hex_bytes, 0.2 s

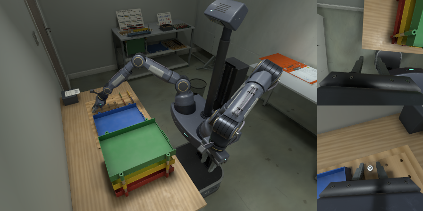R -499 928 1036, -61 78 -15, -24 0 97, 36. L 213 697 422, -13 99 -7, -44 0 90, 40. Base. Camera 977, 0 65 76, 100 0 0

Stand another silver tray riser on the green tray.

800800800800800800FFF800800800800800800A33800800800
